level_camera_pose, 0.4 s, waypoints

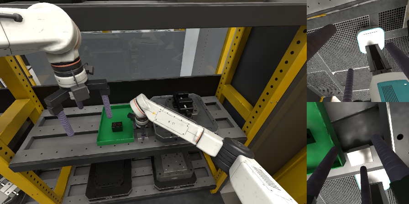R -55 647 548, -3 97 25, 80 -13 59, 79. L -200 325 327, 0 100 0, 99 0 14, 116. Camera 704, 0 63 78, 100 -1 0
R486662387497597525580487559079 L450581332500600500599500514116

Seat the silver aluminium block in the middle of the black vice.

R486670389497597525579487559079
